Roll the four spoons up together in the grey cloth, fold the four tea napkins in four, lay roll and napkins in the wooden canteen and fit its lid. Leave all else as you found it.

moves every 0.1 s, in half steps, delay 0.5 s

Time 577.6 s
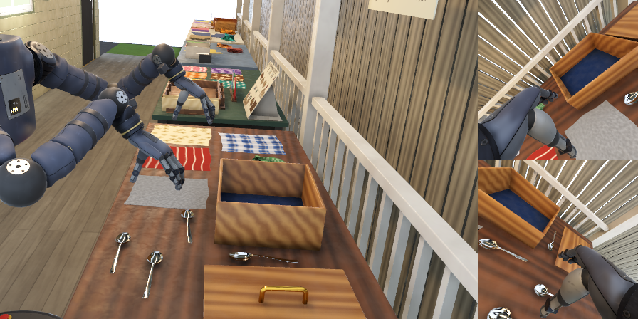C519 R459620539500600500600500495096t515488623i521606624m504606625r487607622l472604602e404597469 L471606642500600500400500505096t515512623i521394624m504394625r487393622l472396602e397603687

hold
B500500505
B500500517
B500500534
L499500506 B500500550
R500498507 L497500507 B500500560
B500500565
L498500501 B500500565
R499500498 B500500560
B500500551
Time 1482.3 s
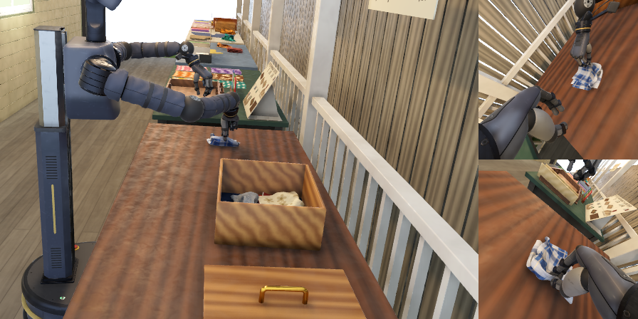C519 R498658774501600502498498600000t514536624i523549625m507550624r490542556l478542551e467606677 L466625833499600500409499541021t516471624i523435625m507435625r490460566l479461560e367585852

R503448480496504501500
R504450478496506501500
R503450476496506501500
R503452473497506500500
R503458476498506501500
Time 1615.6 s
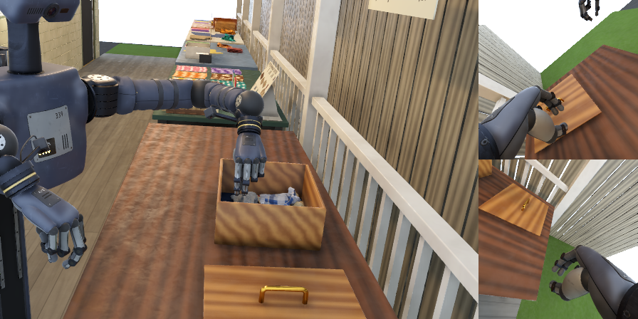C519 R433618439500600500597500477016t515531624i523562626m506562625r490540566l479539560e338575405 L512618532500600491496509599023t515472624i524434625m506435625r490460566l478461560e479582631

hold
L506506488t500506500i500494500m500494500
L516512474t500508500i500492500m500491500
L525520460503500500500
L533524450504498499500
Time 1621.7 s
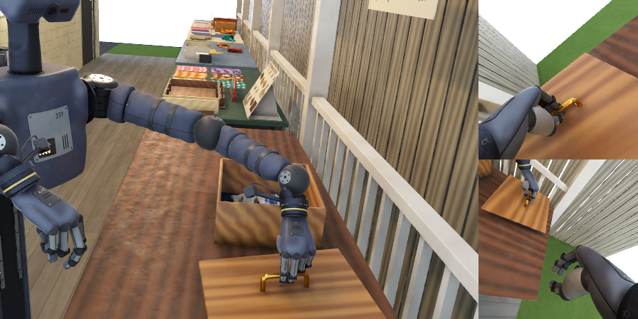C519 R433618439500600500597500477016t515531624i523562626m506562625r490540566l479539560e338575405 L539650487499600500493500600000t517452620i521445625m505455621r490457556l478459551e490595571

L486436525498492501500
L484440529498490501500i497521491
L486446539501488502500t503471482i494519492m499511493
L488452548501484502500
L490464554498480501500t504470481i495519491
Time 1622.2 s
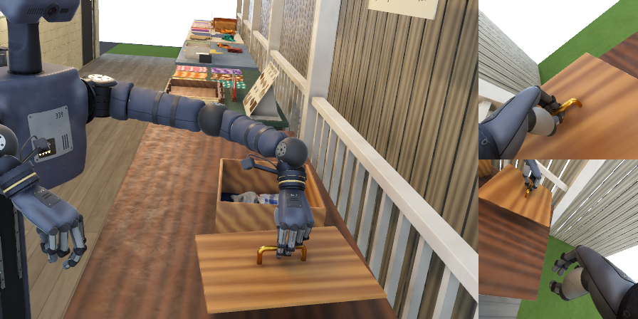C519 R433618439500600500597500477016t515531624i523562626m506562625r490540566l479539560e338575405 L536634490496600500490500599000t517452620i521445625m505455621r490457556l478459551e492588577

L494474556498480501500i492517492m499511493
L496484557500480500500e490486559
L496490557500478500500i494518491e487486561
L496492557500478500500t504472482i492517492e484490560
L496490557500480500500e484490553
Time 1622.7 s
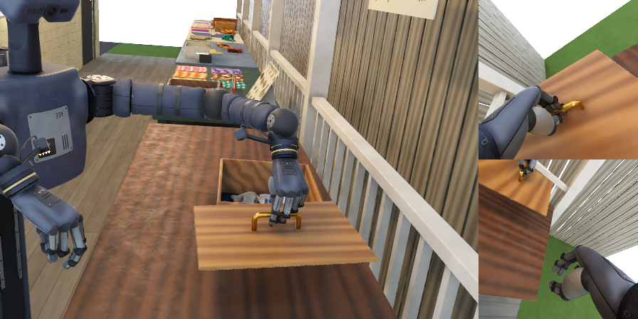C519 R433618439500600500597500477016t515531624i523562626m506562625r490540566l479539560e338575405 L532621500495600499477500597000t517451620i527448625m505456620r490457556l478459551e492580591

L496492557500480500500i493518491m499510494
L499492557500478500500
L498492556500478500500
L496492557500478500500
L496492557500478500500i493520490m499509495
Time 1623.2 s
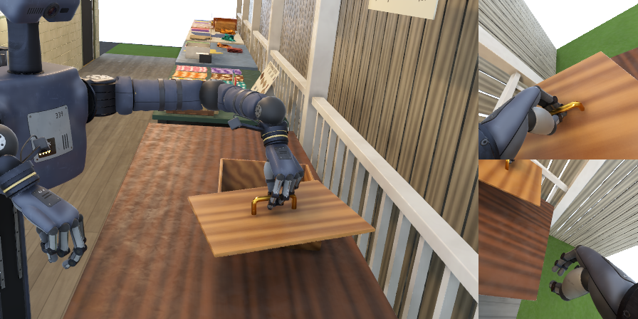C519 R433618439500600500597500477016t515531624i523562626m506562625r490540566l479539560e338575405 L531619514496600498459500591000t517449619i526448625m505457619r490457556l478459551e489577609

L498492556500480500500
L499492557500480500500
L499492557500478500500
L499494557500478500500
L500494559500478500500t504472482e472496537
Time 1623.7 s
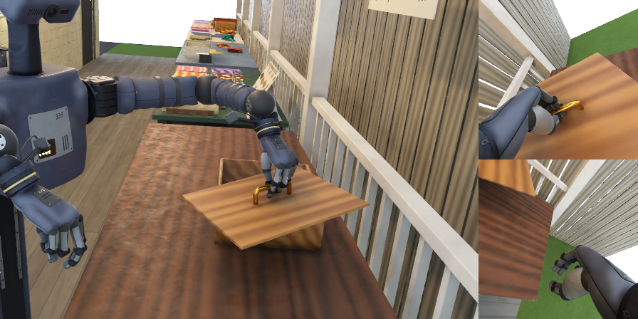C519 R433618439500600500597500477016t515531624i523562626m506562625r490540566l479539560e338575405 L531618532496600497439500579000t517449619i525448625m505458619r490457556l478459551e484577623

L500496559502478499500m499508495e471492535
L500496559502480499500i493521490
L500496562500480500500
L503494562500478500500i493522489
L501496560500478500500
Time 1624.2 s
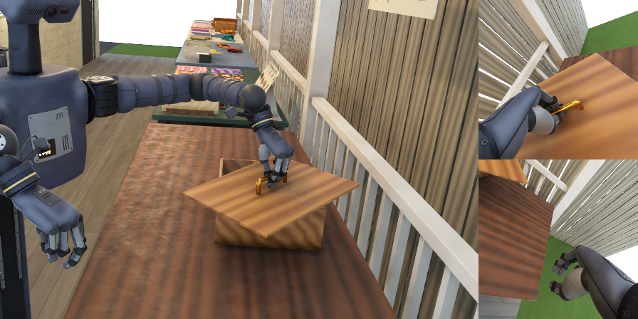C519 R433618439500600500597500477016t515531624i523562626m506562625r490540566l479539560e338575405 L531617548496600496424500565000t517449619i525447625m505458619r490457556l478459551e477577635

L501496560500478500500
L501496560500478500500
L503496559502480499500
L501496560502480499500
L501498560500478500500
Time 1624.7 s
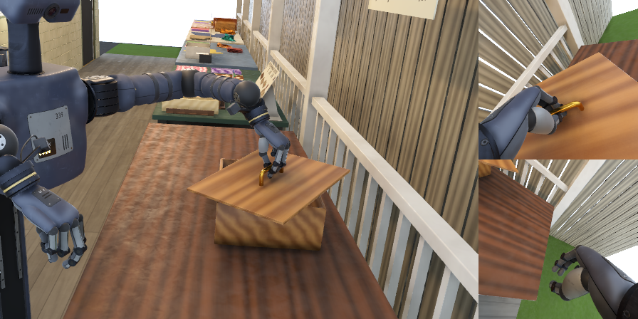C519 R433618439500600500597500477016t515531624i523562626m506562625r490540566l479539560e338575405 L532618563497600495413500550000t517449620i525448625m505458619r490457556l478459551e468577645

L501500560500478500500
L502502558500480500500
L500506552502482499500t505472481m499507496
L498510546502484499500
L498512536500488500500
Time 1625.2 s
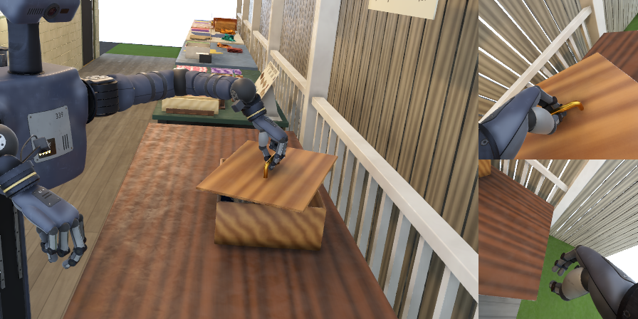C519 R433618439500600500597500477016t515531624i523562626m506562625r490540566l479539560e338575405 L533618582499600495404500529000t517449620i524447625m505459619r490457556l478459551e459578652

L499512526500492500500
L498508518500494500500
L499504513502496499500
hold
L497496500i493523488m499506497
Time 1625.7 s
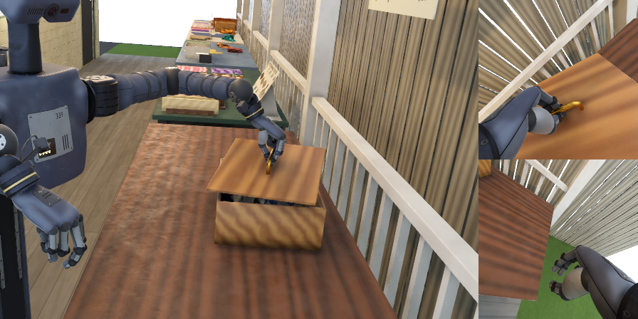C519 R433618439500600500597500477016t515531624i523562626m506562625r490540566l479539560e338575405 L534621597499600495401500512000t517449620i524447625m505459619r490457556l478459551e452579657

L497494500
hold
hold
hold
L499496498
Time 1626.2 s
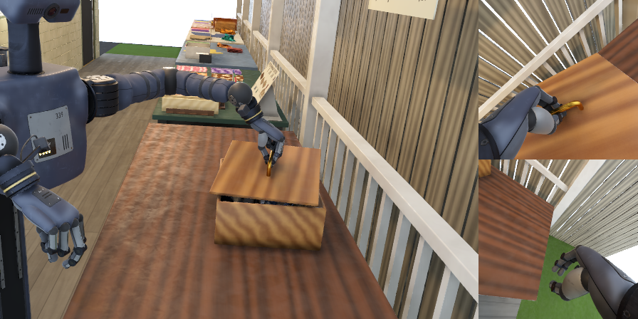C519 R433618439500600500597500477016t515531624i523562626m506562625r490540566l479539560e338575405 L534624600500600495400500508000t517449620i524447625m505459619r490457556l478459551e449579659

L497498500
hold
hold
L499494498
hold
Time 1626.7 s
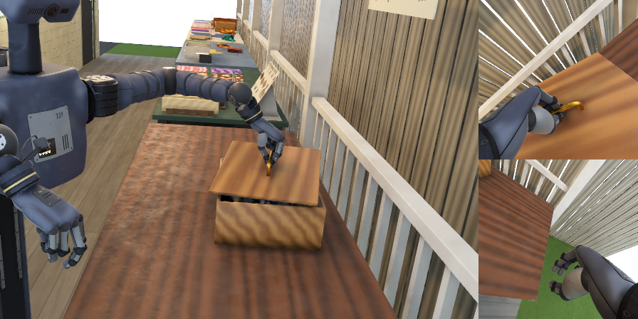C519 R433618439500600500597500477016t515531624i523562626m506562625r490540566l479539560e338575405 L534624600500600496400500508000t517449620i525448625m505459619r490457556l478459551e449579659

L499494498497500500500
L497492500496498501500
L498492501496496501500
L498492501496494501500t505471481m499505498
L498494501496494501500
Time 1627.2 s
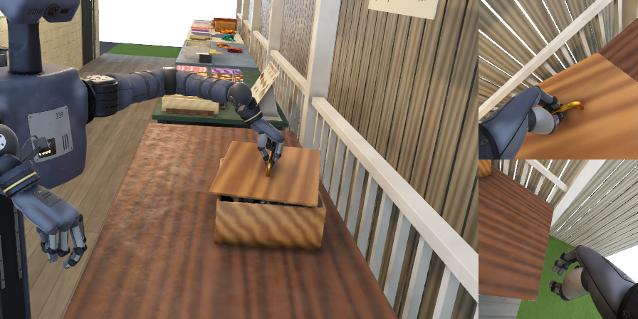C519 R433618439500600500597500477016t515531624i523562626m506562625r490540566l479539560e338575405 L534625600500600496400500508000t517449620i525448625m505459619r490457556l478459551e449579659

L497494500496494501500
L497496500496494501500i492524487
L497496500497494502500
L497496500498492501500t505471480
L499496498497492500500
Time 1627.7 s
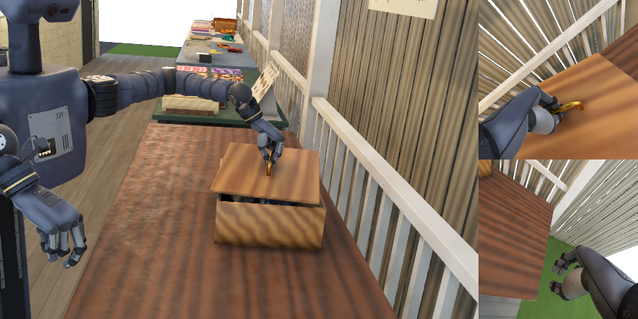C519 R433618439500600500597500477016t515531624i523562626m506562625r490540566l479539560e338575405 L534624600499600492400499504000t517449620i525448625m505459620r490457556l478459551e449579659

L499498498497494500500
L497498500497494500500
L497498500497494500500
L498498501498494501500
L497496500498494501500
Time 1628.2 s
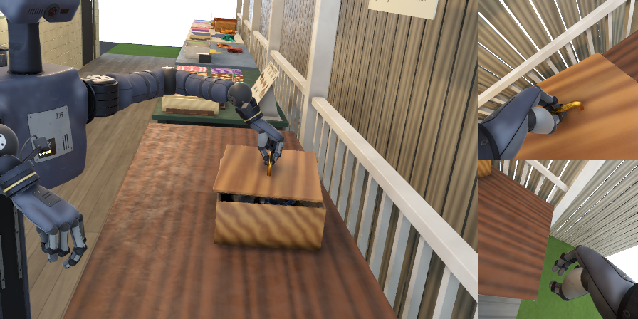C519 R433618439500600500597500477016t515531624i523562626m506562625r490540566l479539560e338575405 L533625600498599488400498498000t517449620i525448625m506458620r490457556l478459551e449579659

L497496500
L497496500499498498500
L497496500500498500500m499505498
hold
Li492524487
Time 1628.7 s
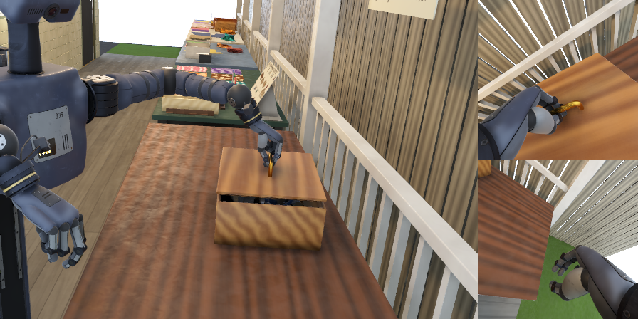C519 R433618439500600500597500477016t515531624i523562626m506562625r490540566l479539560e338575405 L533626600498599486400497492000t517449620i525448625m506458620r490457556l478459551e449579659

hold
L500494500499500498500
L500496500
L497500500498500501500
L497500500
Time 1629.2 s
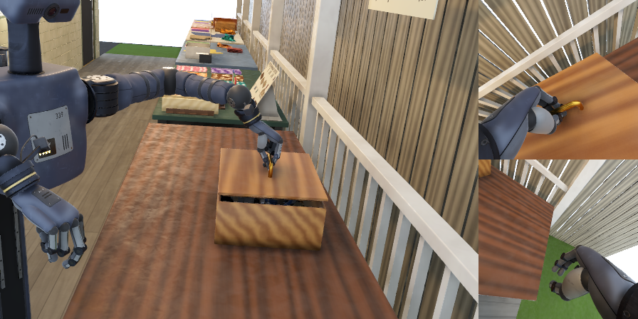C519 R433618439500600500597500477016t515531624i523562626m506562625r490540566l479539560e338575405 L533626600498599485401496490000t517449620i525448625m505459620r490457556l478459551e449579659

L498500501497498500500i492525487
L498502501497498500500
L497502500497500500500
L497500500t505470480m499504499
L499500498i492525486
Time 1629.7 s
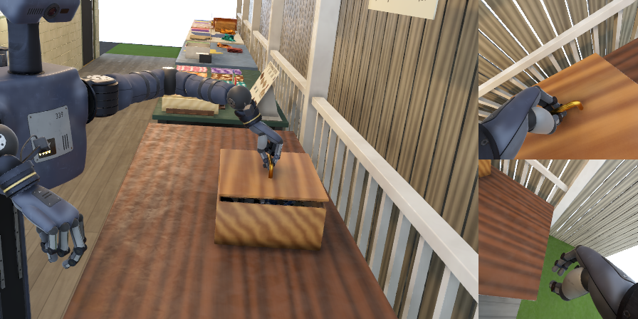C519 R433618439500600500597500477016t515531624i523562626m506562625r490540566l479539560e338575405 L533627600498599484401496490000t517449620i525448625m505459620r490457556l478459551e449579659

L499500498
L500500500i492526486
L498502501
L498502501
L497500500i492526486
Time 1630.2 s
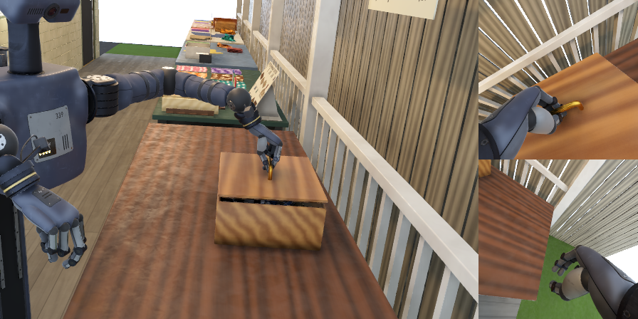C519 R433618439500600500597500477016t515531624i523562626m506562625r490540566l479539560e338575405 L533629600498598482401496490000t518449620i525447626m506459620r490457556l478459551e448580659

L499500498
L499502498t504469479
L497504500
L498506501
hold
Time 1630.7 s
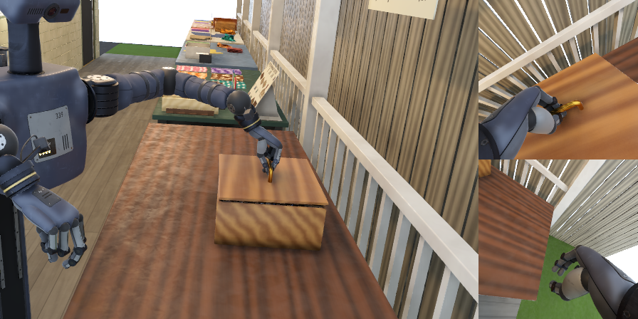C519 R433618439500600500597500477016t515531624i523562626m506562625r490540566l479539560e338575405 L533630600498598482401496490000t518449620i525447626m506459620r490457556l478459551e448580659

hold
L500502500m499503499
hold
hold
hold
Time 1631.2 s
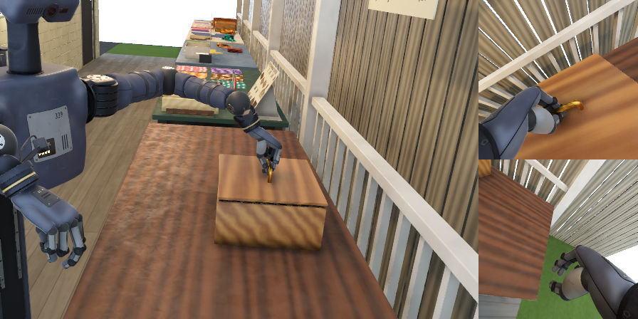C519 R433618439500600500597500477016t515531624i523562626m506562625r490540566l479539560e338575405 L533631600498598482401496490000t517449620i525448626m506459620r490457556l478459551e448580659

L500494500
hold
L500494500
L500496500
L500496500500500500500i492526486
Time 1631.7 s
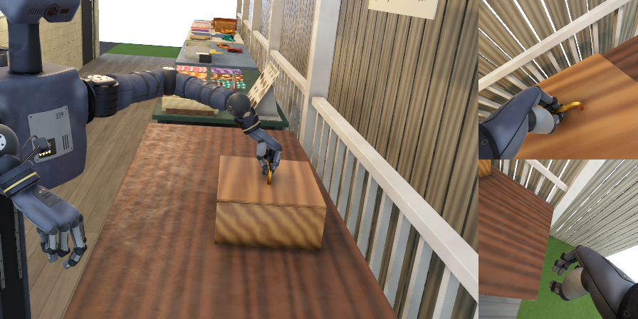C519 R433618439500600500597500477016t515531624i523562626m506562625r490540566l479539560e338575405 L533632600497598483401496490000t517449620i525448626m506459620r490457556l478459551e448580659

hold
L501496502
hold
L500496500m499502500
hold
Lm500502500
Lm500503498
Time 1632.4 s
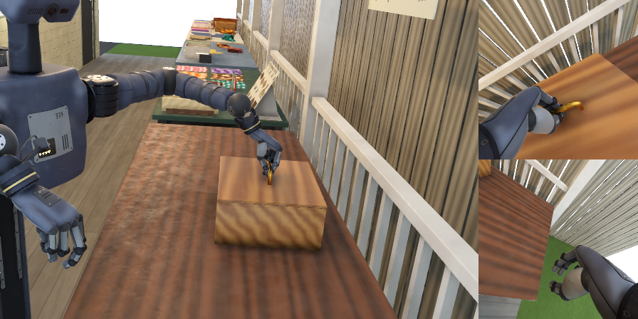C519 R433618439500600500597500477016t515531624i523562626m506562625r490540566l479539560e338575405 L533632600497598482401495490000t517449620i525448626m506459620r490457556l478459551e448580659

Lm500504498
Lm500504498
Li492526485m500501500
hold
L500502500
L499508498t505469479
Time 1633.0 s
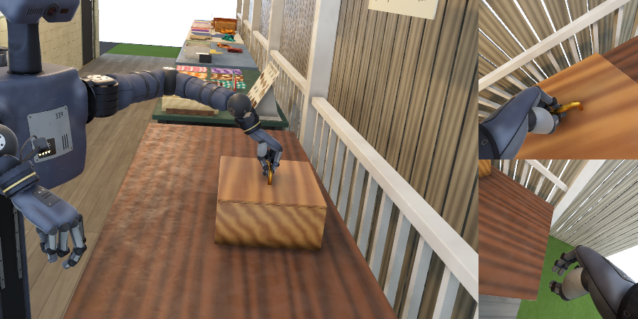C519 R433618439500600500597500477016t515531624i523562626m506562625r490540566l479539560e338575405 L534632600497598483401496490000t516449620i524448625m505460621r490457556l478459551e449580659

L497512500i492525486
L497516500
hold
L497518500m500500501
hold
hold
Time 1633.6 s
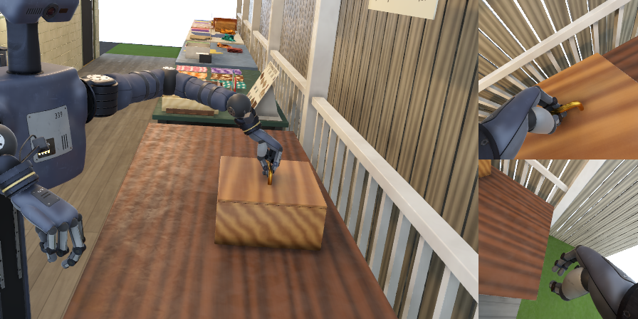C519 R433618439500600500597500477016t515531624i523562626m506562625r490540566l479539560e338575405 L534633600498599483401497490000t517449620i525449625m505460620r490457556l478459551e449580659

hold
L497520500
Lt506469479i492526485
hold
hold
L497518500
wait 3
L497522500
L497526500
L497528500
L497530500t505471481i493521489m499508494
L497532500496500505500
hold
L497534500
hold
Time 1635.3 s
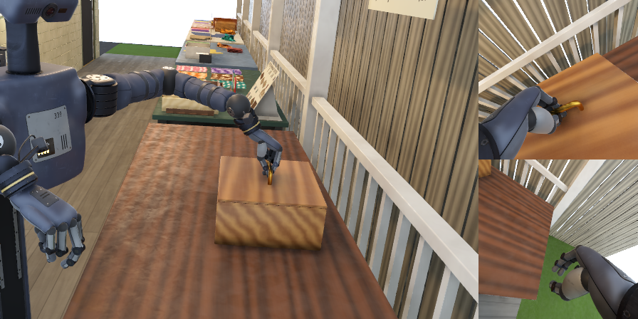C519 R432618439500600500597500477016t515531624i523562626m506562625r490540566l479539560e338575405 L534633600499599483400498490000t516449620i524449625m505460620r490456556l478459551e449580659

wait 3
L497536500
hold
hold
Lt502485492i496511495m500504497
L497534500t500501500i500501500m500501500
L497530500t500501500i500499500m500498500
L496528498t500502500i500497500m500497500
L496526498t500503500i500496499m500495500r500500501
L496524498t499512502i501492500m501485503r500501502l500501501
L496522498t499528504i500486500m501479505r500502507l501503503
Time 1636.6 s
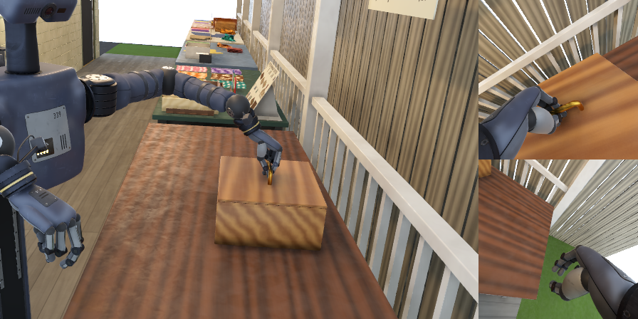C519 R432618439500600500597500477016t515531624i523562626m506562625r490540566l479539560e338575405 L534633600500599484400499491000t516449620i525449625m505461619r490456555l478459551e449580659

Lt498537504i499483500m501474506l501502505
L494520499t498523503i498486500m501477505r499502512
Lt499509501m500485503r499501511
L497520502m500491501r499500510l500499503
L498520501i499499500r500500509
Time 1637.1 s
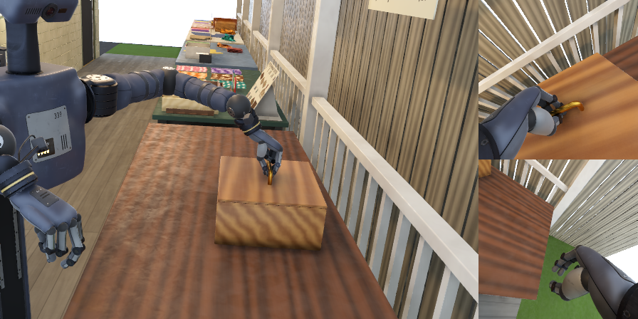C519 R432618439500600500597500477016t515531624i523562626m506562625r490540566l479539560e338575405 L534633600499599484400498491000t517451619i526443625m505458618r490457555l478459551e449580659

Lr500499510l500500502
Ll500500502
L500522503
Ll501500501
hold
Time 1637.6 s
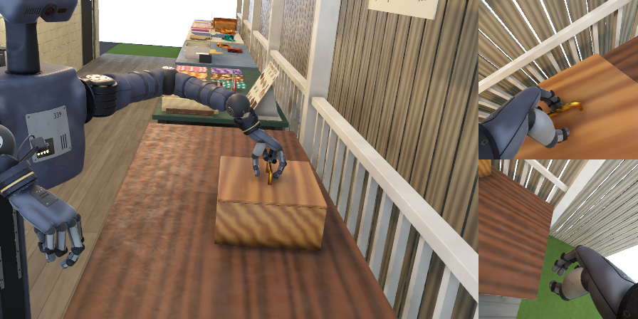C519 R432618439500600500597500477016t515531624i523562626m506562625r490540566l479539560e338575405 L533632600499599483400498490041t515482624i524426625m506426625r490460564l478461556e449580659

hold
L502510503t500509500i500491500m500491500
L502494503t500510500i500489500m500490500
L502468503r500497502
L498442504498500501500
L484426509503498500500r500499497
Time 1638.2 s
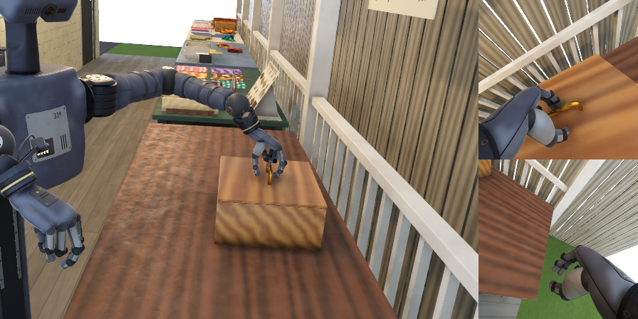C519 R432618439500600500597500477016t515531624i523562626m506562625r490540566l479539560e338575405 L533632600499599483401498490041t515482624i524425625m506425625r490461568l479460559e448580659

L473422517506496501500r500500496
L462432530508494501500r500501497
L450448541508492501500r500500498
L441468552508488501500r500501498
L438482557507484503500
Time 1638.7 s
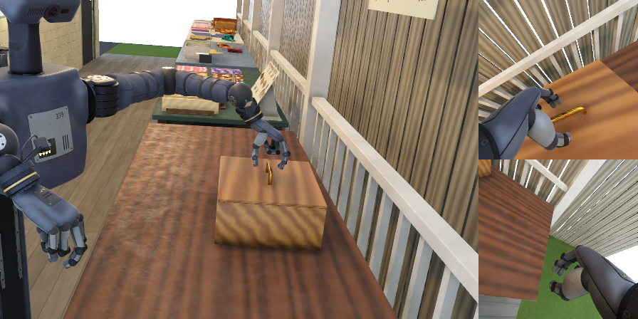C519 R433618439500600500597500477016t515531624i523562626m506562625r490540566l479539560e338575405 L533623601498598483401496490061t515491624i524415625m506415625r490458572l479460560e448579659

L437492560507484503500e435508522
L435496561506484501500r500501499e428512517
L435496561506484501500e428512512
L435494561505484504500e425508512
L436496558505484504500r500500499e427510508
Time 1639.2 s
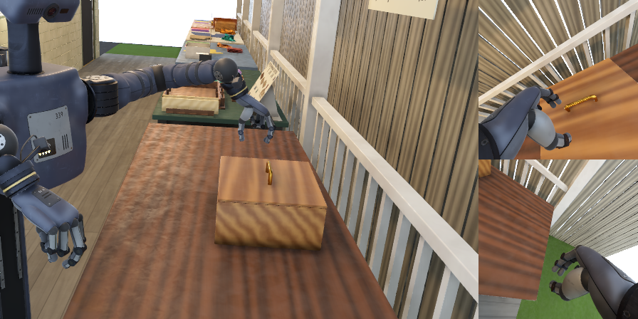C519 R433618439500600500597500477016t515531624i523562626m506562625r490540566l479539560e338575405 L520608612498599490402497481062t515492624i524415625m506415625r490459568l479460559e439579663

L438496557506486501500e428512502
L446496551506488501500
L454496543504488502500
L466498532504492502500
L478500521503494500500
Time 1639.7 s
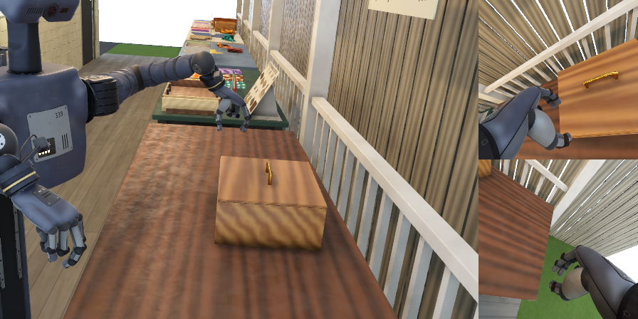C519 R433618439500600500597500477016t515531624i523562626m506562625r490540566l479539560e338575405 L502606629498600495406497465062t515492624i524415625m506415625r490460567l479460559e419581668

L490500510
hold
hold
hold
hold
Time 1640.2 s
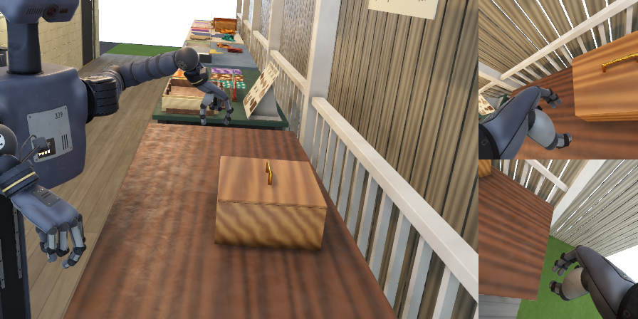C519 R433618439500600500597500477016t515531624i523562626m506562625r490540566l479539560e338575405 L489606641498600499410498456062t515492624i524415625m506415625r490460566l479460559e402583668

L501500502
L501502502
hold
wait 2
Rt500492500i500508500m500509500
Rt500483500i500517500m500517500
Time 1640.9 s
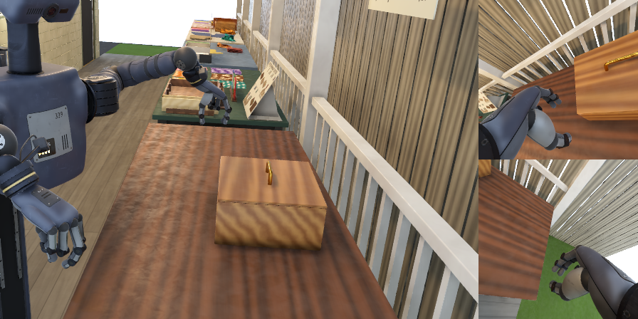C519 R433618439500600500597500477016t515531624i523562626m506562625r490540566l479539560e338575405 L489605642498600499411498455062t515492624i524415625m506415625r490460566l479460559e400584668

Rt500478500i500522500m500522500
hold
hold
hold
hold
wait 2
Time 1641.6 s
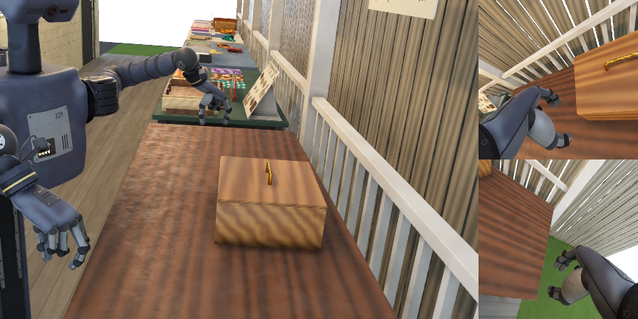C519 R433618439500600500597500477045t515517624i524577626m506577625r490540566l479539560e338575405 L489606642498600499411498455062t515492624i524415625m506415625r490460566l479460559e400584668

hold
hold
hold
hold
hold
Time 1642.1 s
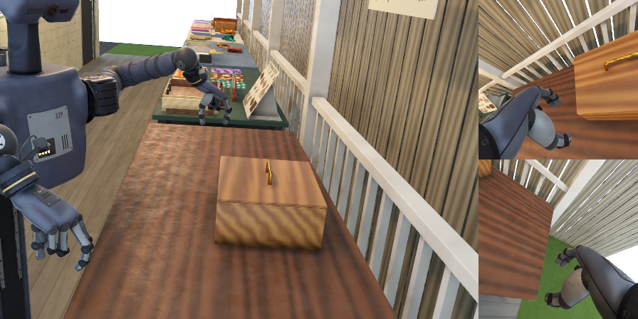C519 R433618439500600500597500477062t515508624i524585626m506585625r490540566l479539560e338575405 L489606642498600499411498455062t515492624i524415625m506415625r490460566l479460559e400584668

hold
hold
hold
hold
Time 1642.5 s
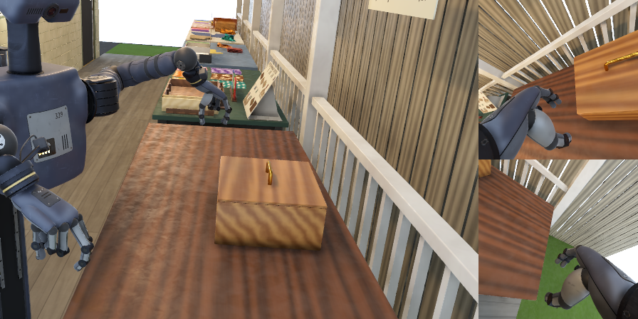C519 R433618439500600500597500477062t515508624i524585626m506585625r490540566l479539560e338575405 L489606642498600499411498455062t515492624i524415625m506415625r490460566l479460559e400584668

hold
hold
hold
hold
hold
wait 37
done
